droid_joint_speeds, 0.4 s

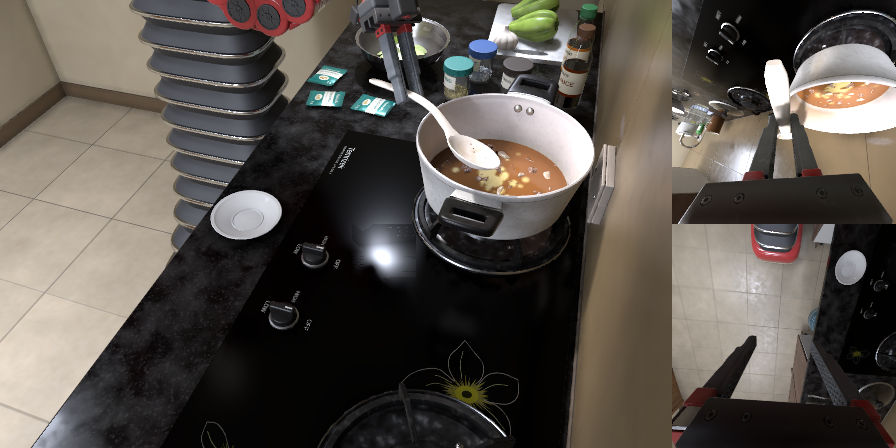R joints 6 37 -23 4 16 -40 45, 601 116 380, 0 0 -100, 0 100 0, 80. L joints 87 4 -1 36 36 -39 -3, 319 605 223, 58 43 -70, -75 61 -25, 17. Torso joints 875. Camera 1010 768 665, -66 -27 -70, -34 94 -4

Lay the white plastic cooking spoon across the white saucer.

[0.00, 0.00, 0.00, 0.00, 0.00, 0.00, 0.00, 0.00, 0.01, 0.05, 0.30, -0.06, 0.79, 0.08, -0.27, 1.00, -0.001]
